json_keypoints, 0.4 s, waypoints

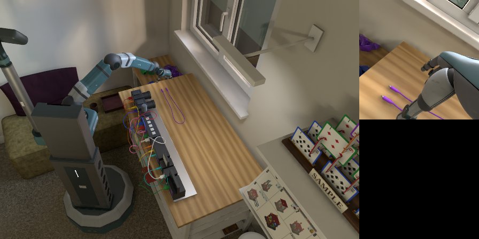R 604 -486 934, 20 13 -97, 46 -89 -2, 72, tips 15 -12 123, 15 106 123, 6 44 74. Base. Camera -1042 -634 2351, 66 1 -75, 5 -100 4
{"arm": {"points": [579.4, -501.3, 1050.9, 582.5, -444.9, 935.5, 625.2, -526.4, 933.5], "thumb": [15.4, -12.4, 122.9], "index": [15.3, 105.9, 123.5], "middle": [6.3, 43.6, 74.2]}, "base": [0.0, 0.0, 0.000]}

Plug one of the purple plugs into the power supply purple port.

{"arm": {"points": [576.4, -502.0, 1052.7, 579.8, -445.3, 937.3, 622.6, -526.9, 935.4], "thumb": [15.4, -12.5, 123.3], "index": [15.3, 106.0, 123.4], "middle": [6.3, 43.6, 74.3]}, "base": [14.5, 0.0, 0.005]}
